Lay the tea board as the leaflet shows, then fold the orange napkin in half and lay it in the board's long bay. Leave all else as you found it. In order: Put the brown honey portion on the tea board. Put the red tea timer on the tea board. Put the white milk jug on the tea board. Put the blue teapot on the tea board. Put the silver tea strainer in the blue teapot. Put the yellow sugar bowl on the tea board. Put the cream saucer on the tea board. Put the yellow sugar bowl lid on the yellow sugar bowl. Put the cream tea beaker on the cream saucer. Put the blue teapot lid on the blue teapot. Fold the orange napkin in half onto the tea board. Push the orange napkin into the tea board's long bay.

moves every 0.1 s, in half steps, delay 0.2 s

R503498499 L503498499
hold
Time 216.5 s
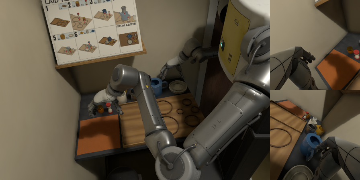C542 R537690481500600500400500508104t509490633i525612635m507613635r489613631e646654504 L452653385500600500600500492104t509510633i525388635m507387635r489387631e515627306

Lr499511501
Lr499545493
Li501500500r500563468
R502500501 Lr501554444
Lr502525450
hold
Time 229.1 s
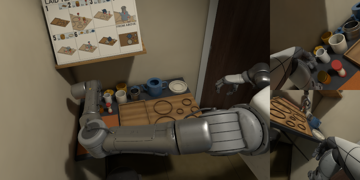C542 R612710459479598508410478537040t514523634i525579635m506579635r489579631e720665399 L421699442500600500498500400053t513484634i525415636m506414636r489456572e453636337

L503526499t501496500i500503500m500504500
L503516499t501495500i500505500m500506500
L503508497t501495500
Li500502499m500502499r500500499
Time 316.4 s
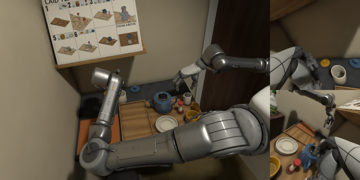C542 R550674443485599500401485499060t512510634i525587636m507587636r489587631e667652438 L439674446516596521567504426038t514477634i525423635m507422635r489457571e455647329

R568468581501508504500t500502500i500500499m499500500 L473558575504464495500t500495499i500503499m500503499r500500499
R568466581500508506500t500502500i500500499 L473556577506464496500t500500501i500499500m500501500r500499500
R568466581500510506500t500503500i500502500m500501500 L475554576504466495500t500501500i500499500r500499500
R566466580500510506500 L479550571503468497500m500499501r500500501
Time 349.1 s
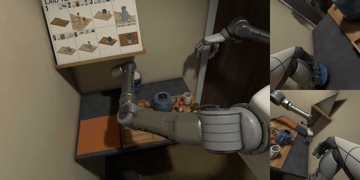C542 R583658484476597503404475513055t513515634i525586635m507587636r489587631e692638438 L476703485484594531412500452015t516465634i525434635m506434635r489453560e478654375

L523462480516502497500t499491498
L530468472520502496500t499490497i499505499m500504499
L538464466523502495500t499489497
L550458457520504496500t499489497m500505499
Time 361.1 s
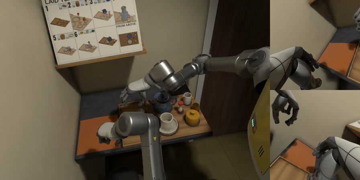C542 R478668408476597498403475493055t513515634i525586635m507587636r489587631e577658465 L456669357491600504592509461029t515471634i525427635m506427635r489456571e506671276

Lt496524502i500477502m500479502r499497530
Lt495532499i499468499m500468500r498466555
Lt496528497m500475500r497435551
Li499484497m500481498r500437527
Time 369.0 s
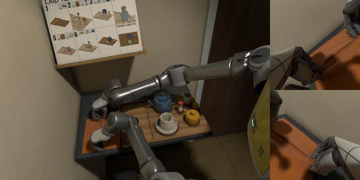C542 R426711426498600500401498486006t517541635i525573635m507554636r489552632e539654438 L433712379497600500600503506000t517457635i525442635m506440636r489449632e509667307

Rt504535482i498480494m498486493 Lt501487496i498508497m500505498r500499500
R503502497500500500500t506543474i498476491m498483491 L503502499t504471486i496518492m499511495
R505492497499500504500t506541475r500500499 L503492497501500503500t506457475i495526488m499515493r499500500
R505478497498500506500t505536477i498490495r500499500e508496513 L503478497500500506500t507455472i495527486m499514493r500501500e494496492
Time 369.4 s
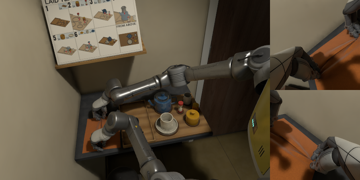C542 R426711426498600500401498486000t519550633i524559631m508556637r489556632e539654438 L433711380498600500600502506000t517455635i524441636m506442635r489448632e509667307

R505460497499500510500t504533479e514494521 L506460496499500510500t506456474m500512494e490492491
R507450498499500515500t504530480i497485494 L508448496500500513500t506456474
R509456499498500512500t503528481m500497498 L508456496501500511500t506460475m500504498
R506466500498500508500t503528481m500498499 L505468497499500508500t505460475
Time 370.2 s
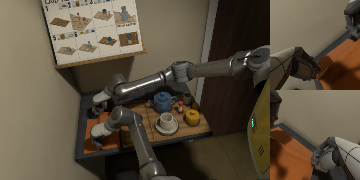C542 R427700427487599498402487486000t520557630i524566633m505540629r489555632e545654445 L434700379487599499599513506000t520443631i527439637m506453630r489449632e508667303

Rt503528481 Lt499496498i496515495m501494504
R503498497t503528482 Lt499497498i496514495
Rt503528482 Lt500492496i496515495m500497502
Rt503527482 Lt501495497i497512496m500496502
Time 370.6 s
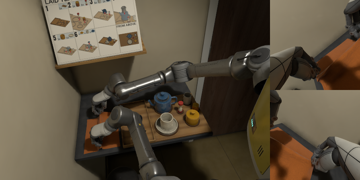C542 R427700427487599498402487486000t520558630i524566633m505540629r489555632e545654445 L433700379487599499599513506000t519446632i526440637m506451632r489446632e508666303

Rt503527481 Lt501495497
Rt503528481i498481493 Lt500499498i499509497m500495502
Rt503528481 Lt500501499i499507498m500495503
Rt503527481 Lt499504500i499504499m500494503
Rt503527481
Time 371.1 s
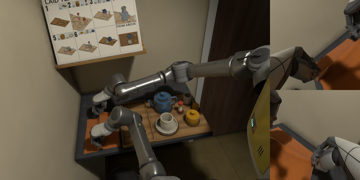C542 R427700426487599498402487486000t520558630i524567634m505540629r489555632e545654445 L433700379487599499599513506000t519448632i527441637m506450632r489445632e508666303

Rt503527481 Lt499508501i499498500m501490503r500495500
Rt503527482 Lt496521502i500485501m501479503r499483501
Rt503527482 Lt495532502i500473501m501471502r500472500
Rt503527482 Lt495528500i501475500m500479500r500479500
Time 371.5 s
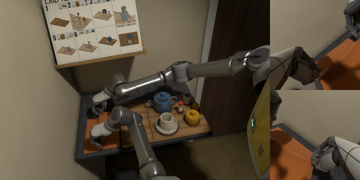C542 R427700426487599498402487486000t520558629i524567634m505540629r489555632e545654445 L433701379487599499599513506000t518454632i526441637m506443635r489442632e508666303

Rt503527482 Li499484498m500485499
Rt503527481 Lt499506499r500493499
Rt503527481 Lt500501500i499498499
Rt503527481
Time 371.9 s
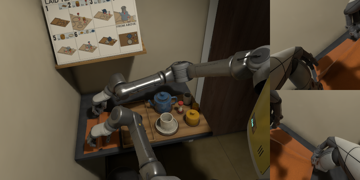C542 R427700426487599498402487486000t520558630i524567634m505540629r489555632e545654445 L433701379487599499599513506053t513485633i526414636m507416635r489418632e508666303

Rt503527481 L498506499501500496500r500499500
Rt503527482 L491516501501500492500i499501500
Rt503527482 L489528501499500489500t500499501
Rt503527482 L489536501502500488500
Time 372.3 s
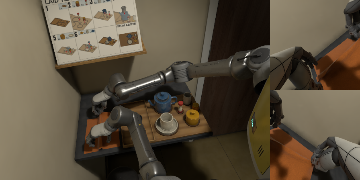C542 R427700426487599498402487486000t520558629i524567634m505540629r489555632e545654445 L433702380489599500599511506055t513485633i526413636m507414635r489414631e508666305

Rt503527482 L494532500501500490500
Rt503527481 L499522497502500494500
Rt503527481 L501512496501500498500
Rt503527481
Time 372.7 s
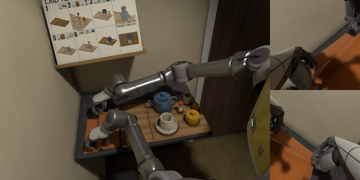C542 R426700426487599498402487486000t520558630i524567634m505540629r489555632e545654445 L431709380497600499600503506054t513484634i525414636m507414635r489414631e508665308

Rt503527481
Rt503527482
Rt503527482 Lt500499500i500501500
Rt503527482 Lt501496500i500505500m500504500r500504500
Rt503527481 Lt501495500i500506500m500505500r500505500
Rt503527481 Li500506499m500505500r500505500
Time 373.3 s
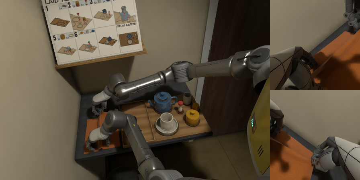C542 R427700426487599498402487486000t520558630i524567634m505540629r489555632e545654445 L431710380498600500600502506053t513484634i525414636m507414635r489414631e508665308

Rt503527481 Lt501496500i500507499m500505500r500505500
Rt503527481 Lt501496500i500506500m500505500r500505500
Rt503527482 Lt501496500m500505500r500505500
Rt503527482 Lt501496500i500504500m500505500r500505500
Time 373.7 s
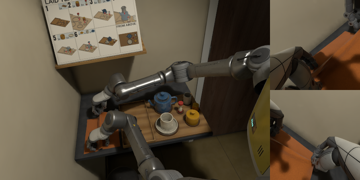C542 R427700426487599498402487486000t520558629i524567634m505540629r489555632e545654445 L431710380498600500600502506040t514478634i525423635m507421635r489420631e508665308

Rt503527482 Lt501496500i500506500m500505500r500505500
Rt503527481 Lt501496500m500505500r500505500
Rt503527481 Lt501496500i500505500m500505500r500505500
Rt503527481 Lt501496500i500506500m500505500r500505500
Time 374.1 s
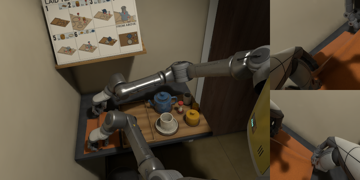C542 R427700426487599498402487486000t520558630i524567634m505540629r489555632e545654445 L431710380498600500600502506029t515474634i525429636m507427635r489427631e508665308

Rt503527481 Lt501496500m500505500r500505500
Rt503527482 Lt501496500i500506500m500505500r500505500
Rt503527482 Lt501496500i500506500m500505500r500505500
Rt503527482 Lt501496500i500506500m500505500r500505500
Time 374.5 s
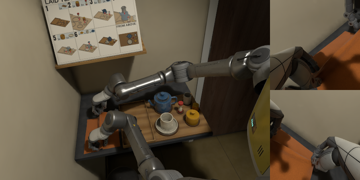C542 R427700426487599498402487486000t520558629i524567634m505540629r489555632e545654445 L431710380498600500600502506018t515469634i525435636m507434635r489433631e508665308

Rt503527481 Lt501496500i500506500m500505500r500505500
Rt503527481 Lt501496500i500506500m500505500r500505500
Rt503527481 Lt501496500i500506499m500505500r500505500
Rt503527481 Lt501496500i500506498m500505500r500505500
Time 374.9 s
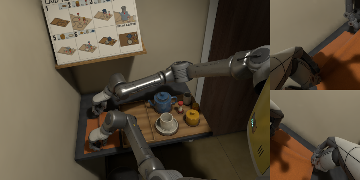C542 R427700426487599498402487486000t520558630i524567634m505540629r489555632e545654445 L431710380498600500600502506007t516464634i525442636m507440635r489439631e508665308

Rt503527482 Lt501496500m500505500r500505500
Rt503527482 Lt501495500m500505500r500505500
Rt503527482 Lt501495500m500504500r500504500
Rt503527481 Lt501494500
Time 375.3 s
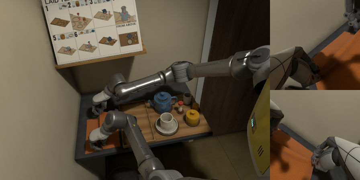C542 R427700426487599498402487486000t520558629i524567634m505540629r489555632e545654445 L431710380498600500600502506000t517461635i526447635m507446636r489446632e508665308

Rt503527481 Lt501492499
Rt503527481 Lt502485495i497506498m499506497
Rt503527481 Lt504468486i495515494m499511494
Rt503527482 Lt506455475i493524488m498515491
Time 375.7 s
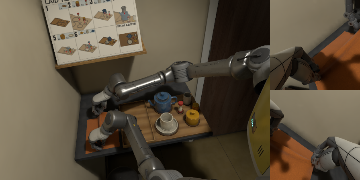C542 R427700426487599498402487486000t520558629i524567634m505540629r489555632e545654445 L431710380498600500600502506000t517459636i526446635m507446637r489449631e508665308

Rt503527482 Lt507454473i493526486m498516490
Rt503527482 Lt507454473i494526486m497515491
Rt503527481 Lt506455474
Rt503527481 Lt506456474
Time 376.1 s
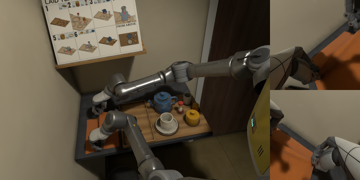C542 R427700426487599498402487486000t520558630i524567634m505540629r489555632e545654445 L431710380498600500600502506000t517457635i525446636m507447636r489449631e508665308

Rt503527481 Lt506456474m499515491
Rt503527481 Lt506456474
Rt503527482 Lt506456474
Rt503527482 Lt506456474
Rt503527482 L503492497501500503500t506456474
Rt503527481 L505482497501500504500t506456474
Rt503527481 L509470497499500508500t506456474
Rt503527481 L511460497498500512500t506456474
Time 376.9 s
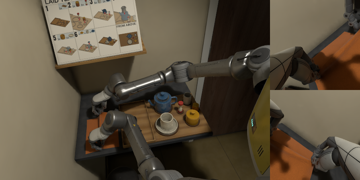C542 R427700426487599498402487486000t520558630i524567634m505540629r489555632e545654445 L431710380497600500600503506000t517457635i525446636m506447636r489449631e508665307

Rt503527481 L511462497500500513500t506456474e494498492
Rt503527482 L509468497499500510500t506456474e494494494
Rt503527482m500503500 L506480496t506456474
Rt503527482 Lt506456474
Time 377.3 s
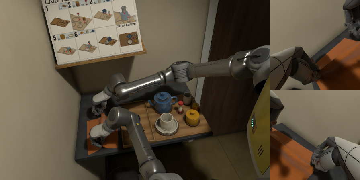C542 R427700427487599498402487486000t520559629i524567634m505540629r489555632e545654445 L433702380488599499599512506000t517457635i525446636m506447636r489449631e508666304

Rt503527482 L503496499502500501500t506456474
Rt505522486i498483494m500502501 Lt506456474
Rt503514490i499488496m500504502 Lt506456474
Rt502506495i499493498m501506503 Lt506456474
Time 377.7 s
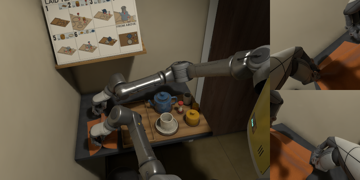C542 R427700426487599498402487486000t520559629i524567634m505543629r489555632e545654445 L433700380487599499599513506000t517457635i525446636m506447636r489449631e508666304

Rt500499499i500498500m501507504 Lt506456474
Rt499492502i500503502m501507504 Lt506456474
R501492496501500498500t498487504i500506502m501512505r500505501 Lt506456474
R500486494501500496500t495471505i500515502m501521505r500518502 Lt506456474
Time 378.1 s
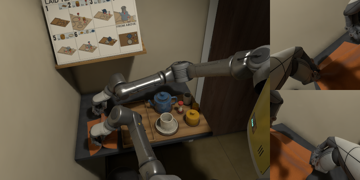C542 R427700426487599498402487486000t520557629i525567634m506547631r489555632e545654445 L433700380487599499599513506000t517457635i525446636m506447636r489449631e508666304

R500486494t493458504i500521501m502538504r500530501 Lt506456474
Rt494462501i500519500m500531502r500530499 Lt506456474
R502508494501496498500i500511499m499517499 Lt506456474
R499526489502490494500t499491499i500504499m499510498r500509498 Lt506456474
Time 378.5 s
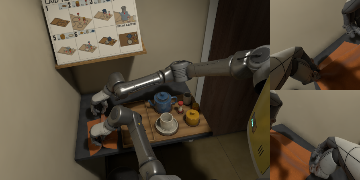C542 R426699426489599498402489486042t514523634i525586637m508577637r489578633e544652445 L433700380487599499599513506000t517457635i525446636m506447636r489449631e508666304

R498540487501490492500t500498500 Lt506456474
R499548489500494494500 Lt506456474
R500542494501498496500i500499500m500501500 Lt506456474
R503528497 Lt506456474
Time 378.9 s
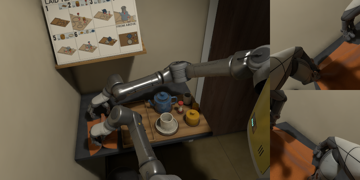C542 R426706424494600498402493480067t512509633i525593636m507591635r489592631e541653441 L433700380487599499599513506000t517457635i525446636m506447636r489449631e508666304

R503514497t500501500 Lt506456474
Lt506456474
Lt506456474
Rt500501501 Lt506456474
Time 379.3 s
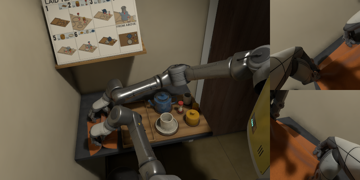C542 R426711424495600499402495480067t512509633i525592636m507592635r489592631e541654439 L433700380487599499599513506000t517457635i525446636m506447636r489449631e508666304

Rm500501500 Lt506456474
R505498497t500500501i500501500m500502500r500502500 Lt506456474
R511498499499500504500 Lt506456474
R513500500t500497500i500503500m500502500r500503500 Lt506456474
R513500500i500502500m500501500r500501500 Lt506456474
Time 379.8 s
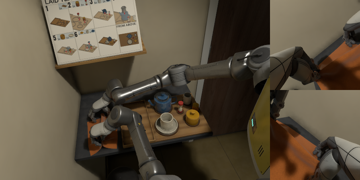C542 R426711424494600499402494480066t512511634i525592636m507593635r489594631e542654440 L433700380487599499599513506000t517457635i525446636m506447636r489449631e508666304

R513502500t499492500i500503500m500503500r500503500 Lt506456474
R513502500t499491499 Lt506456474
R513502500t498490499 Lt506456474
R513502500t499491499 Lt506456474
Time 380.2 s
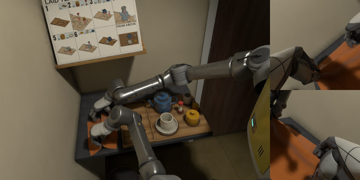C542 R428711425493600499402493480070t512510634i525596636m507596635r489597631e544655442 L433700380487599499599513506000t517457635i525446636m506447636r489449631e508666304

Rt499492499 Lt506456474
R506500500 Lt506456474
Lt506456474
Lt506456474
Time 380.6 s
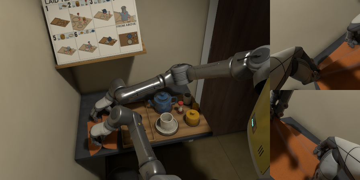C542 R429711425494600498402493480075t511505633i525596636m507596635r489597631e545656443 L433700380487599499599513506000t517457635i525446636m506447636r489449631e508666304

Lt506456474
Rt499496500i500501500m500499500r500499500 Lt506456474
R503494499t500501501r500498500 Lt506456474
R503486499501500498500t500510501i499496500m500497500r500494500 Lt506456474
R501474496501500496500t501524500i499488500m500494500r500495500 Lt506456474
R502466494501500496500t500498500i500501500m500499500r500499500 L501498496t506456474
R502468494501500496500t499494499i500502499m500498500r500498500 Lt506456474
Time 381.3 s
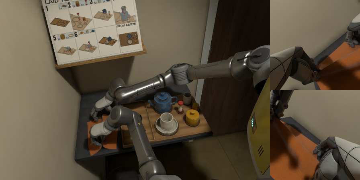C542 R430710425495600499402495480070t512509634i525594636m507594635r489593631e544654443 L433700380487599499599513506000t517457635i525446636m506447636r489449631e508666304

R502470494501500496500t499493499i501501499m500496500r500495500 Lt506456474
R502480494t501504499i500493499m500492500r500491500 Lt506456474
Rt501509500i500490500m500490500r500490500 Lt506456474
Rt502510500i500490500m500495500r500495500 Lt506456474
